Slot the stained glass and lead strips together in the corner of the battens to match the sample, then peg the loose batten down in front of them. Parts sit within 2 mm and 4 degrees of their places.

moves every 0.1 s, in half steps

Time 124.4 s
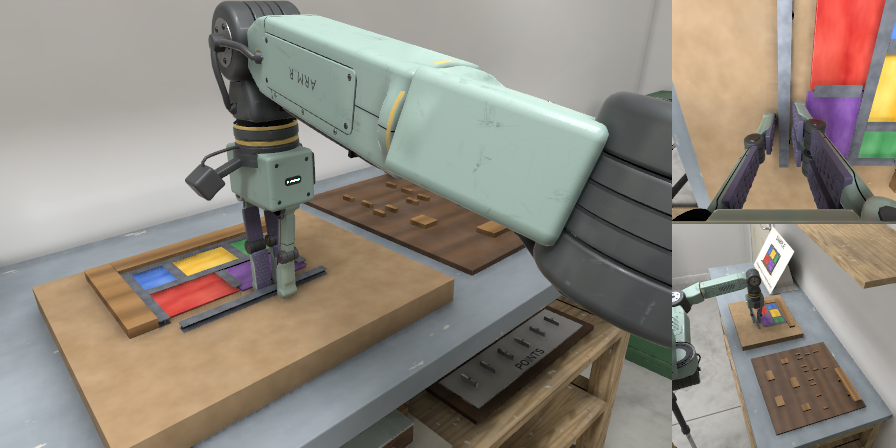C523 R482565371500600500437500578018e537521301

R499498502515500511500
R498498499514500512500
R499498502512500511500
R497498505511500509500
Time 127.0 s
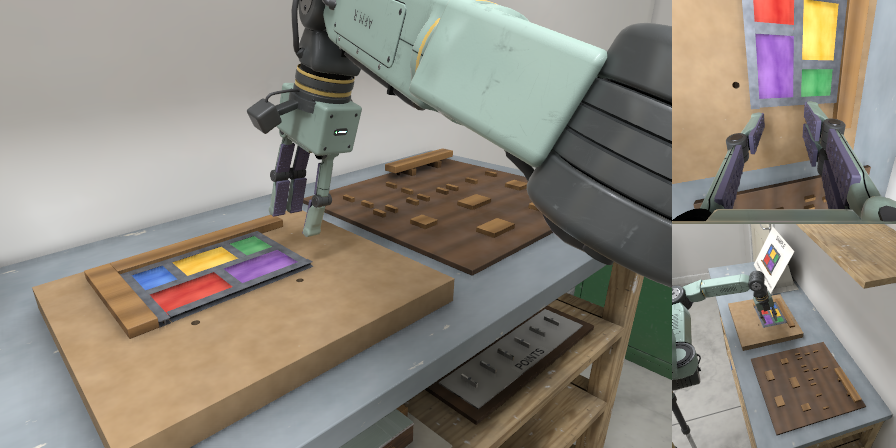C523 R489554394475596512440475576044e537515304

R551500589505500516500e483484539
R551500593507500508500
R551500593508500502500
R553500594510502499500
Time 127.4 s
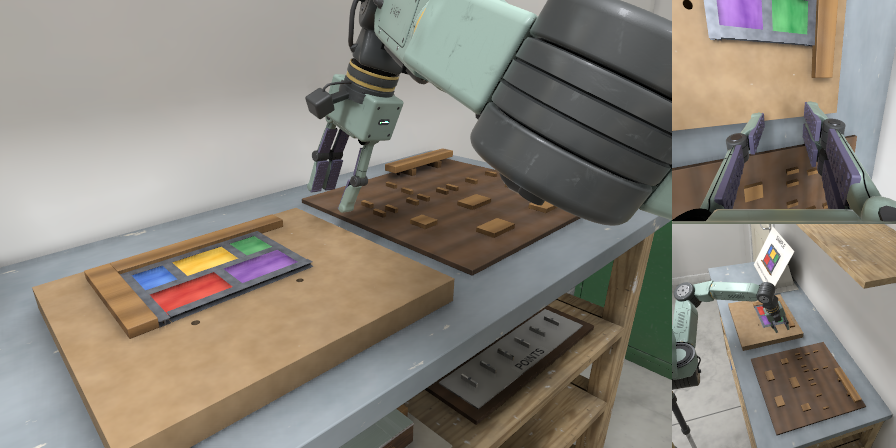C523 R500554414470594517442468575044e533511314

R551500593509502496500
R551500593507502495500e466514573
R551500593507502495500e462528580
R549502592507502495500e472518578
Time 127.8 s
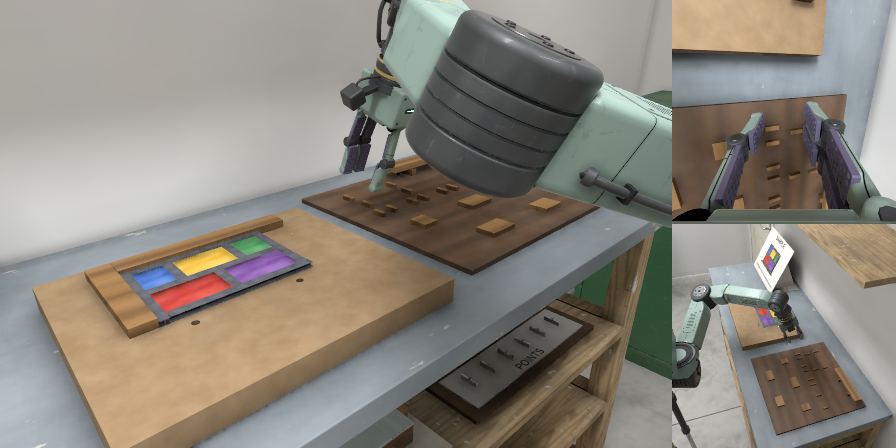C523 R511554435473594522441466574044e526513330

R549500592507502495500
R551500593507502495500
R551500593507502495500
R551500593507502495500
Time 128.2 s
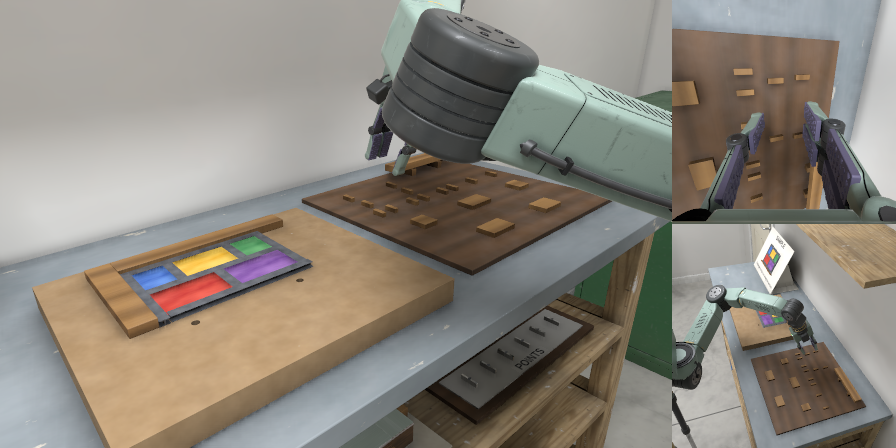C523 R522554456477594527441465573044e523513349

R551500593507502495500
R550498590506502497500
R550500590506502497500
R549500592507502495500
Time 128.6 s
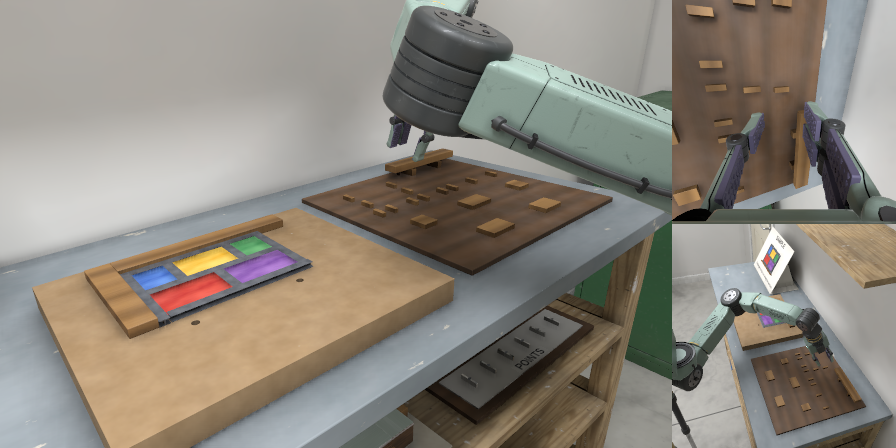C523 R534554476481593531441464572044e525512368

R549500592507502495500
R546500586506500497500
R540500575505500498500
R531498559505502498500
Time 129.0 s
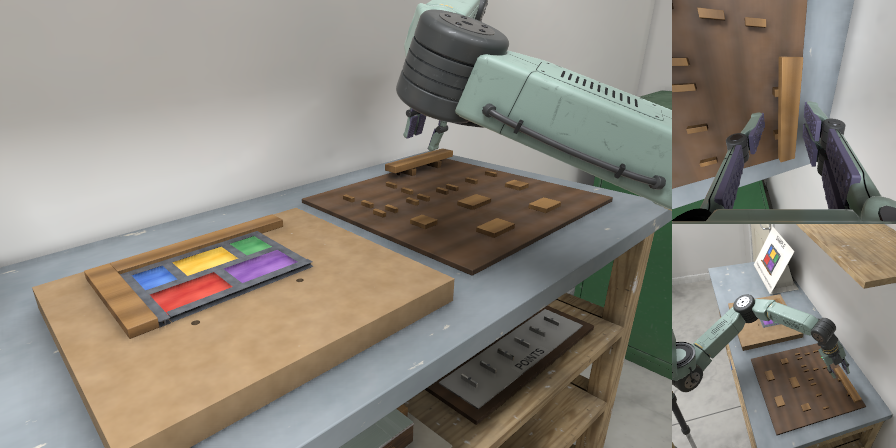C523 R543554492483593534440463571044e530512385

R520500539504502497500
R510500519
hold
hold
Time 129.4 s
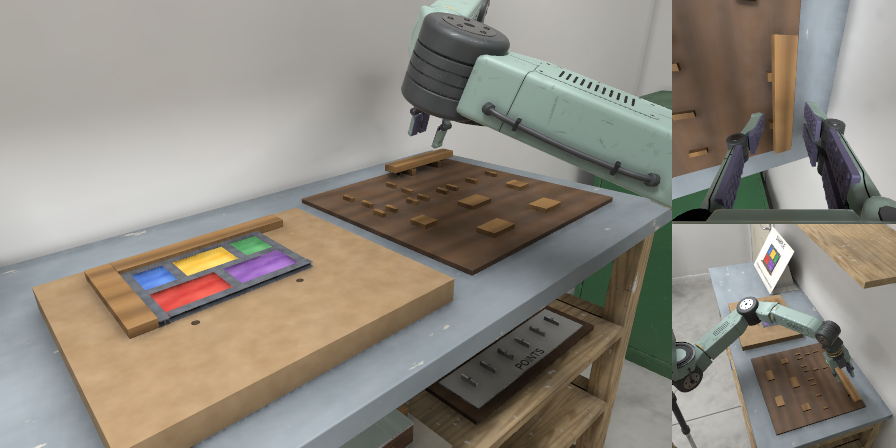C523 R545554498485592535440463571044e532513390

hold
hold
R497508505491500495500
R493514512482500492500
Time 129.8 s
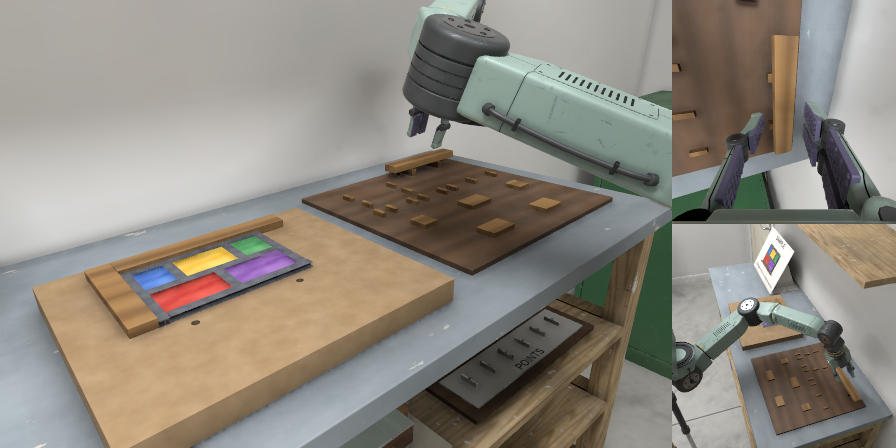C523 R545555498487594531439468572044e532513391

R493522517475500491500
R493524517472500489500
R493522517470500488500
R494524515472500489500
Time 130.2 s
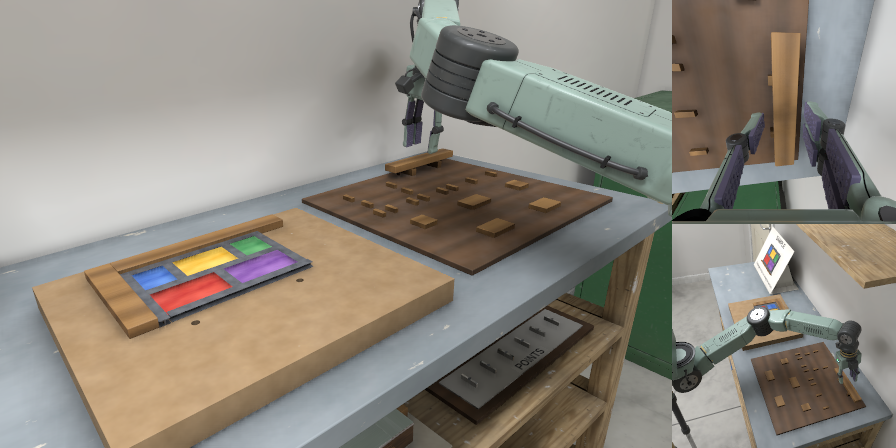C523 R543560502496599510437489577044e540516405

R496522511477500492500
R497516505485500494500
R499518502492500498500
R500520500
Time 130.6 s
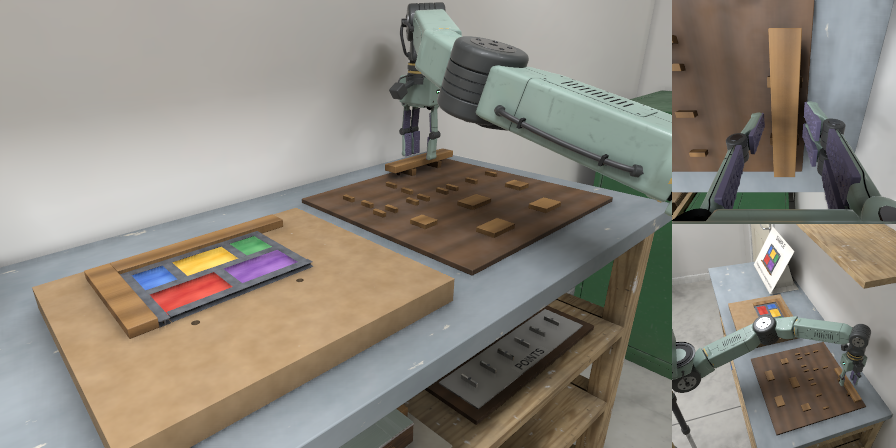C523 R543564503500600500437500578044e546519414

R500512500
hold
hold
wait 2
R500500500500500500475
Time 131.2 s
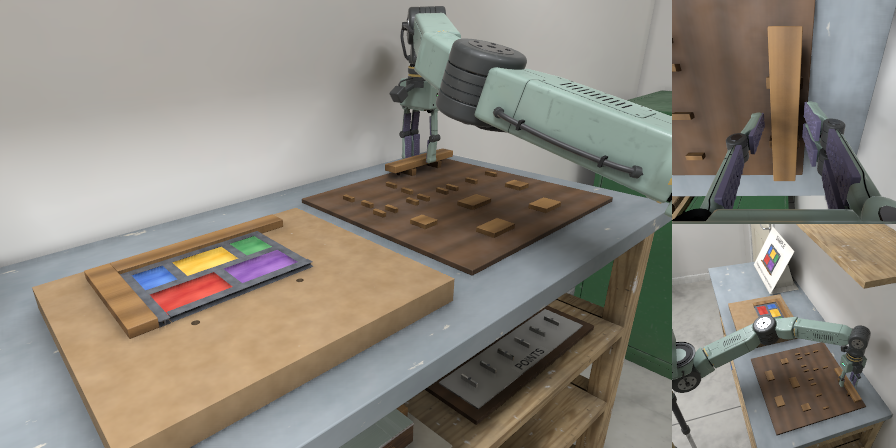C523 R543565503500600500437499578044e546520414

hold
hold
hold
hold
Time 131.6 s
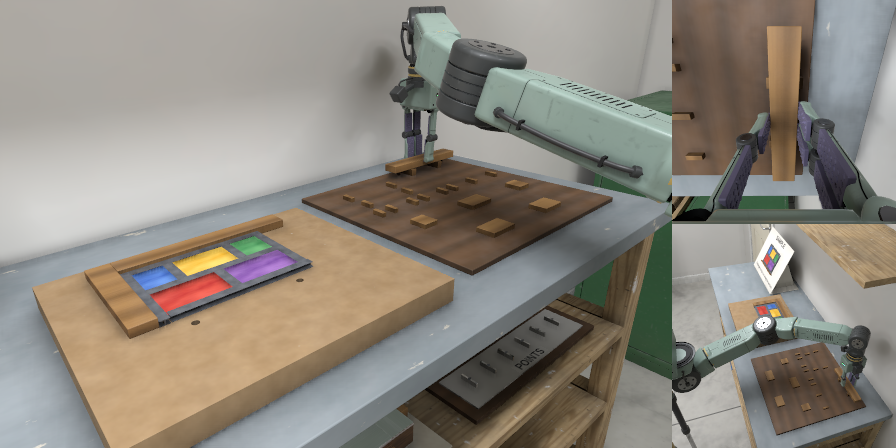C523 R543565503500600500437499578030e546520414

hold
hold
hold
R500490500
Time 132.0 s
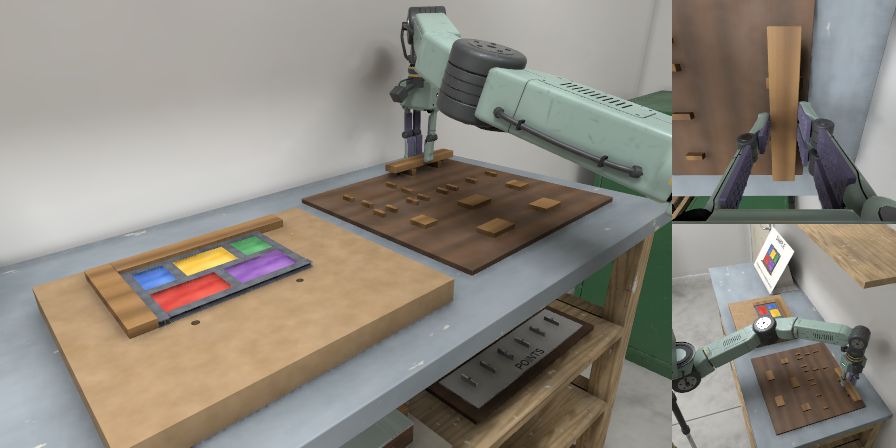C523 R543565503500600500437499578029e546520414

R498470499
R494448490502500501500
R488432473509500505500
R477434451518500508500
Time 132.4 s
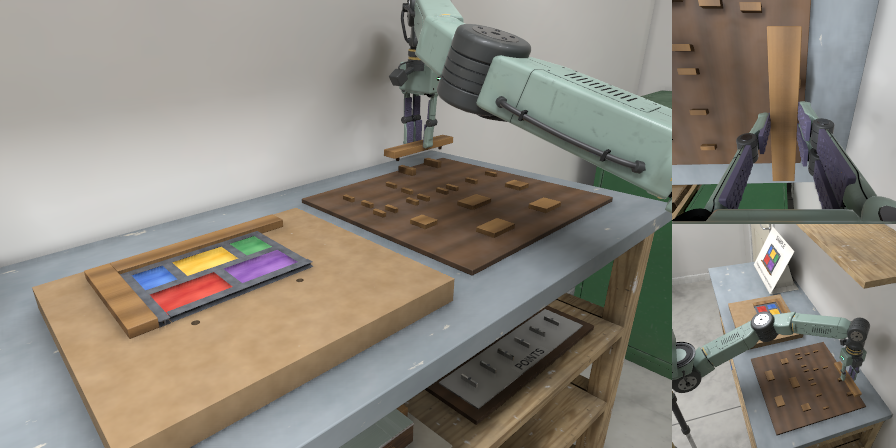C523 R541555501498600503437496578029e545515410

R469452429524500511500e427474385
R462474417526500515500
R459490410527498517500
R459498406523500515500
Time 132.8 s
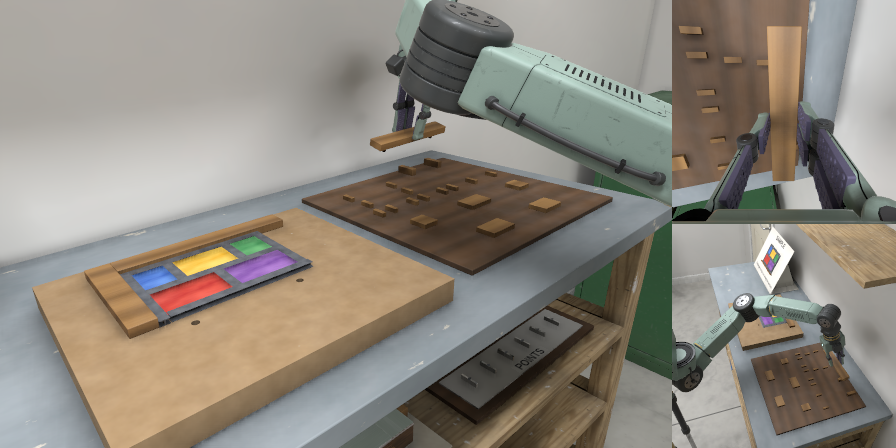C523 R533548483485596523439473574029e529510382

R459500406514500512500
R454502403506498510500
R453500405499498506500
R453500405493498505500
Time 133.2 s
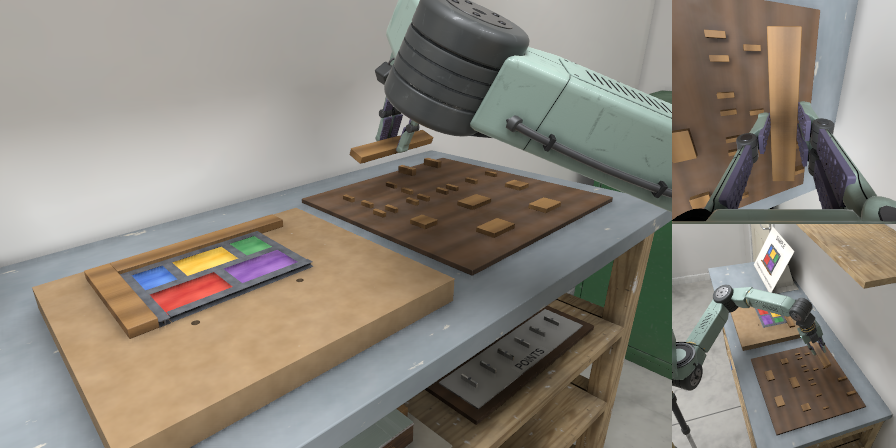C523 R524548462477593530441462572029e524509356

R454500407491500504500
R452502406491498504500e501510420
R454500407494498503500
R453500405493498505500
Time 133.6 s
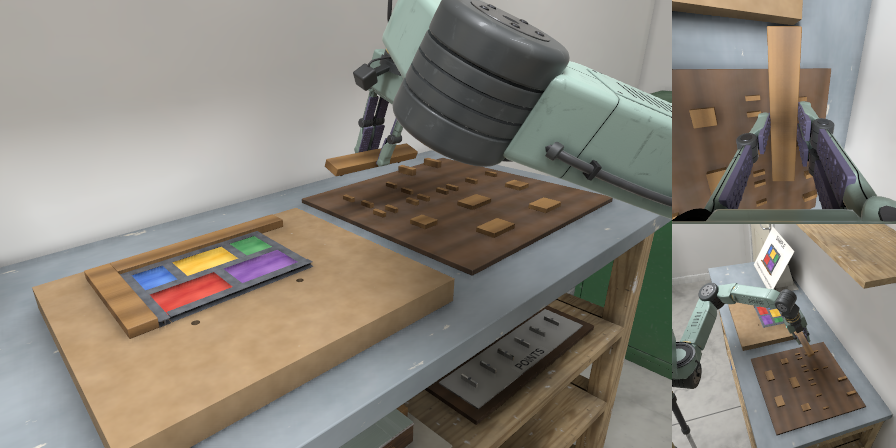C523 R515548444474593525442464573029e525511338

R452500402491498504500
R452500406492498502500
R454500407492498502500
R454500407491498504500
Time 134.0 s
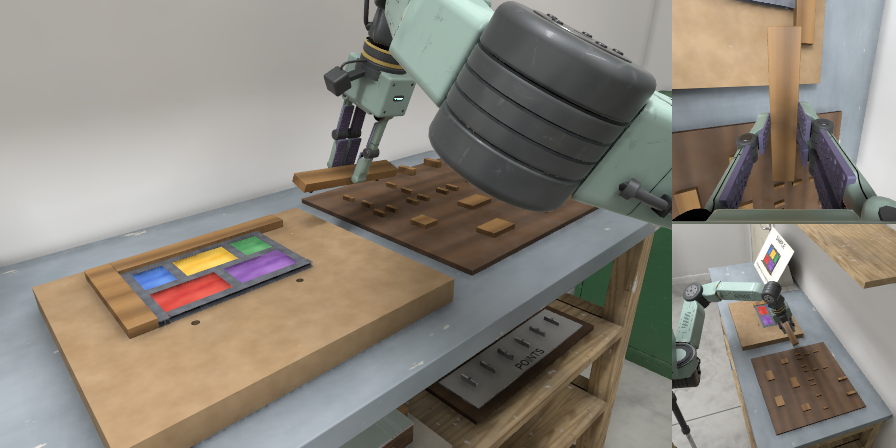C523 R503548420471594519442467574029e529513321

R454500407491498504500
R453500405490498501500
R453500405489498499500e522516448
R452500406487498490500
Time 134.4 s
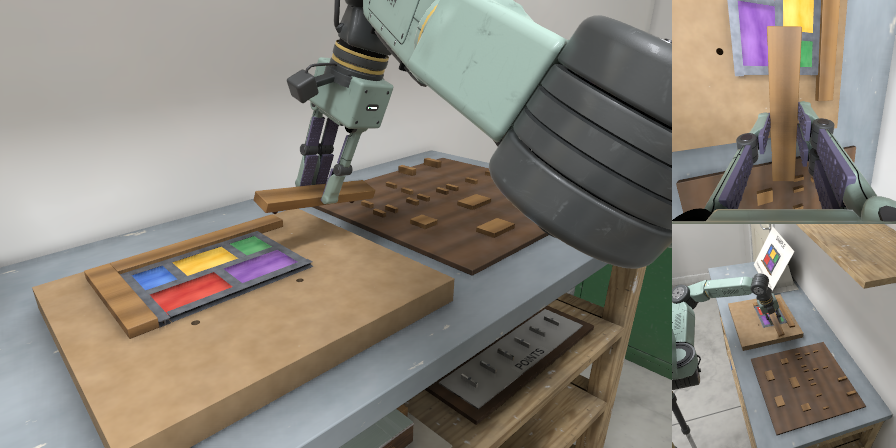C523 R494548402470594514442470575029e535515308

R451500408486498480500
R452502411486500472500
R452508411487500470500
R454520419490500474500e503488502
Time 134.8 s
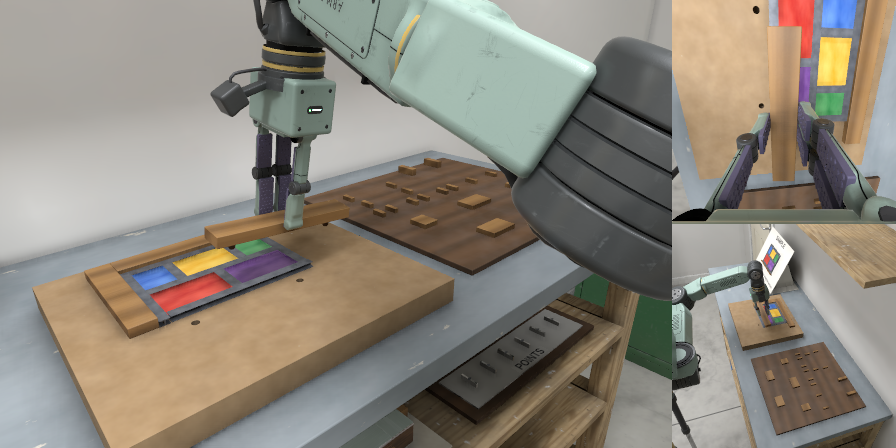C523 R482549379489599503437490577029e536517305

R461534427494500478500e506490497
R471538445496500486500e502510492
R482536467
R491526483
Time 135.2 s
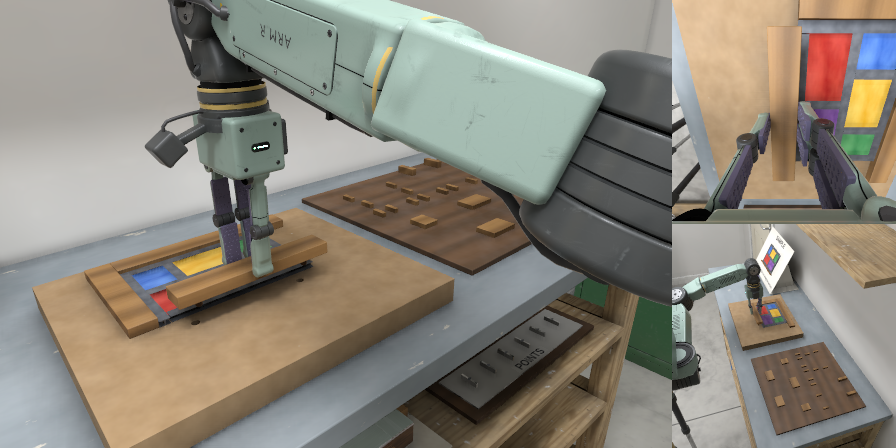C523 R476557367501600500437500578029e536518304

R497510494
hold
hold
R499504502500498500500
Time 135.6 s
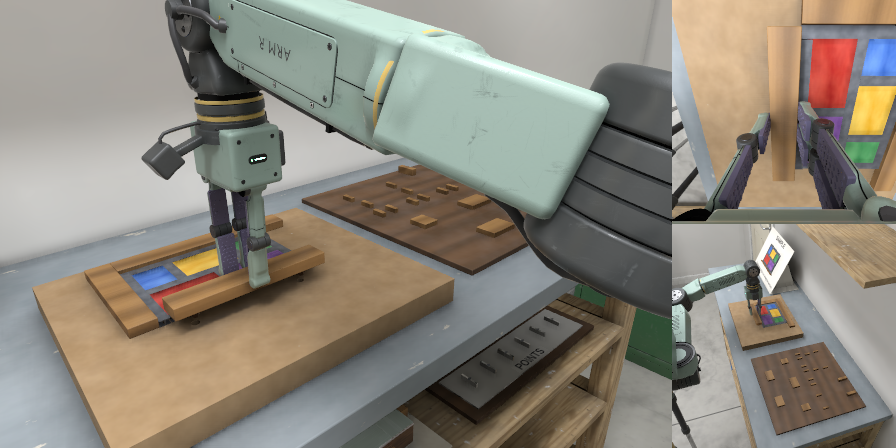C523 R475558366500600500437500578029e537519303

R499508502
R499508502
R499508502
R502506501
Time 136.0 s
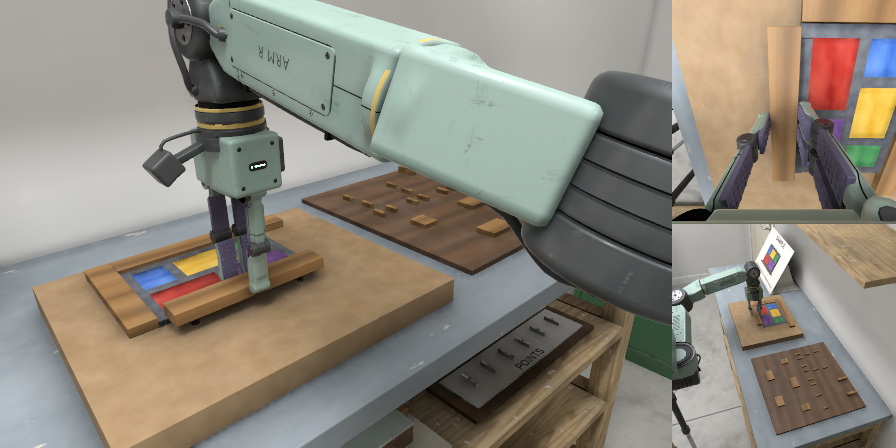C523 R475560366500600500436500577029e536519303

R502506501
R500508500
R500510500
R500512500
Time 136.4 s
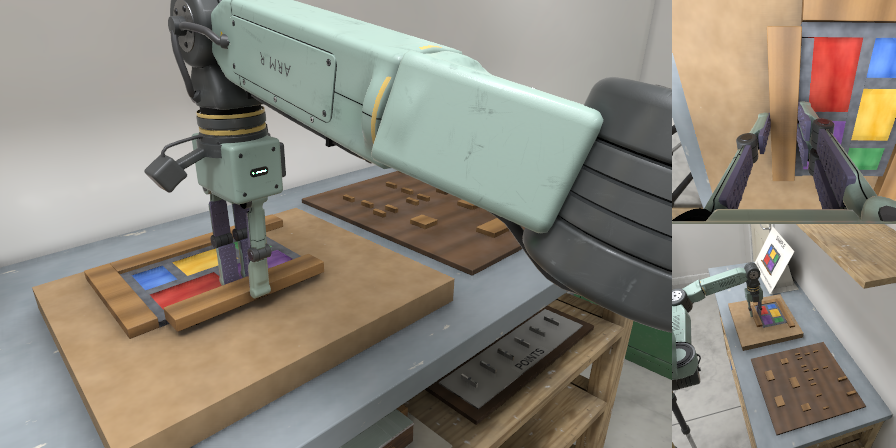C523 R475562366500600500437500577029e536520303

R500512500
R502510501
R502506501
hold
hold
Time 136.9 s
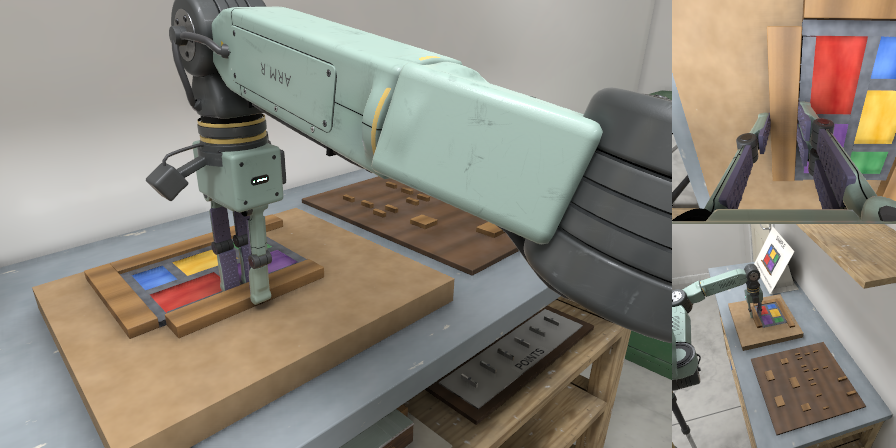C523 R475563366500600500436499577029e536521302

R502502501498500499540
R502500501498500499540
R500498500500500500540
R500492500500500500540
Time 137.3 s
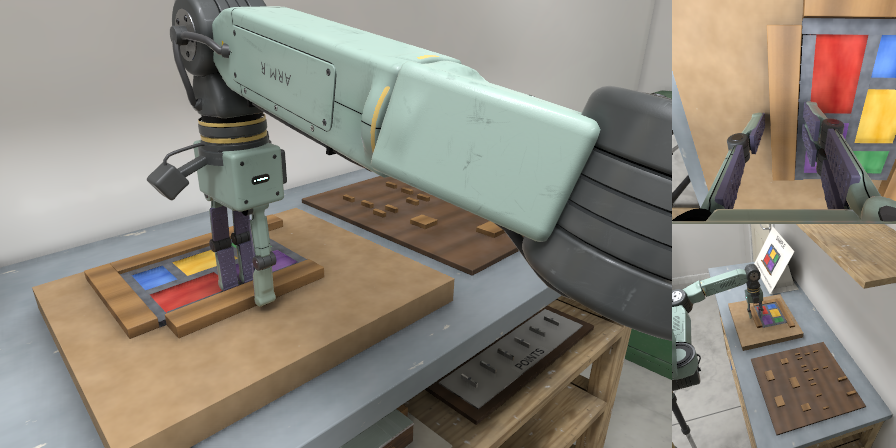C523 R475563366500600500437500577047e536521303

R500476500500500500540
R499454502501500503540
R497432498501500510540
R491418495502500522540
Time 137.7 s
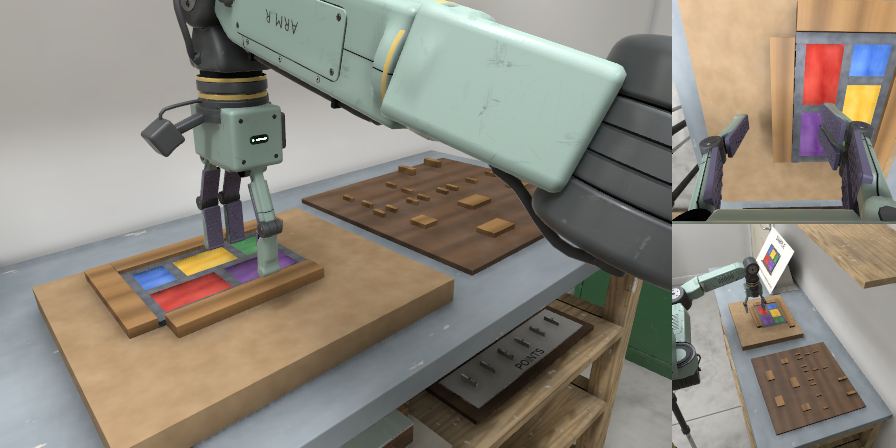C523 R475553366496600500437497577078e538516303

R474430492501500531540
R458452490503500536533
R444478485502500533500
R438496483501500531500
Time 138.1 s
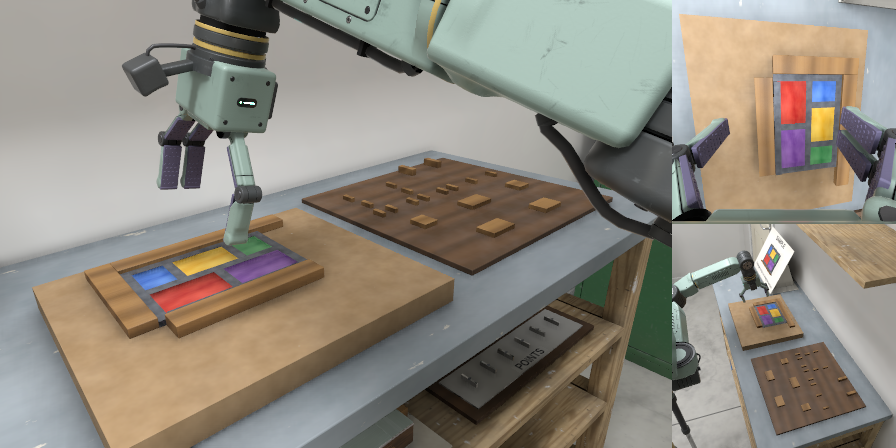C523 R465542363470595502440479577117e542511300

R443502486502500522500
R456502489500500512500
R476502493
hold
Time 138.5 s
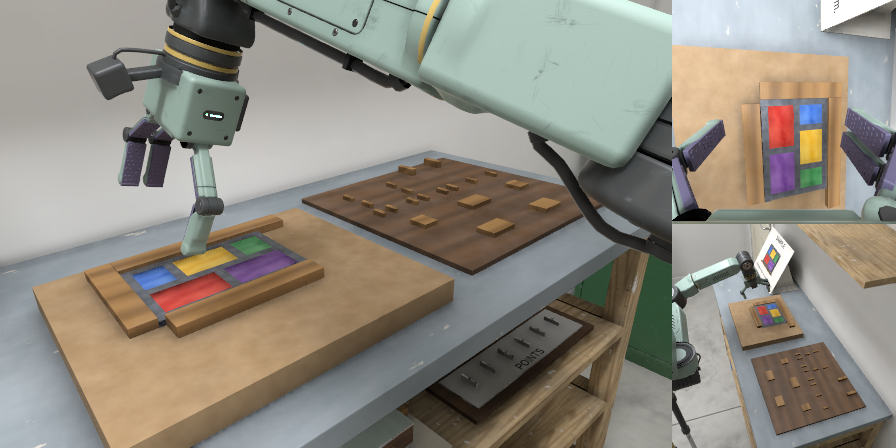C523 R457542361463593502441475577120e541513300

hold
R500500500
hold
hold
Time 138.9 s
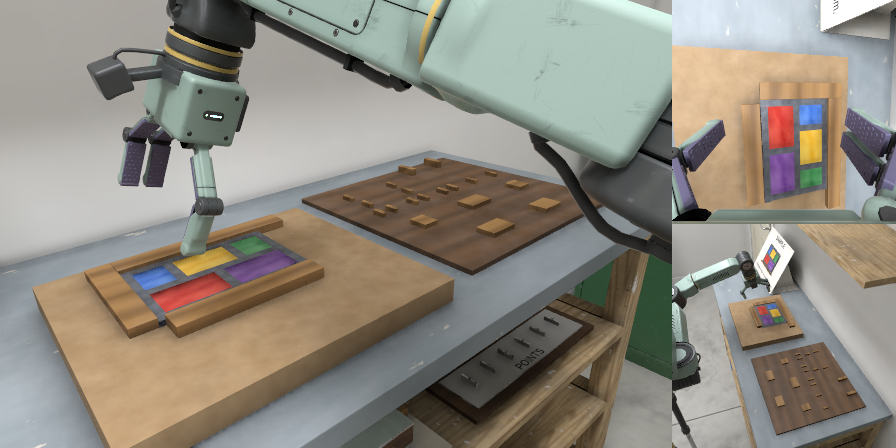C523 R457542361462593502441474577120e541513300

hold
hold
hold
hold
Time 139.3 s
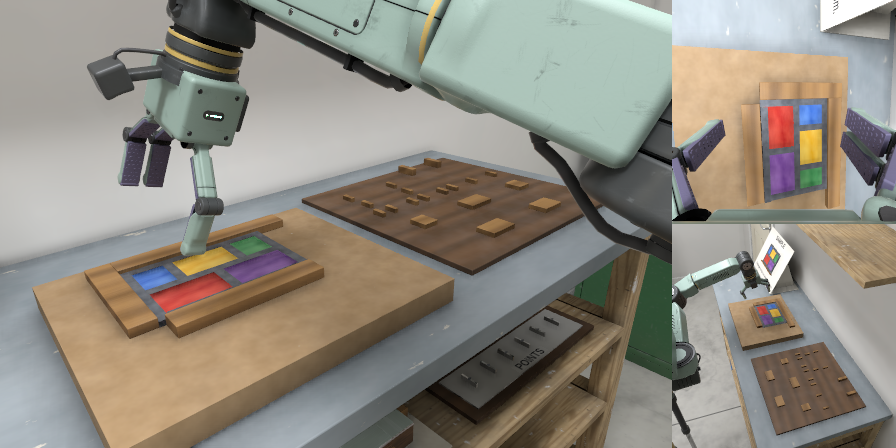C523 R457542361462593502441474577120e541513300

done
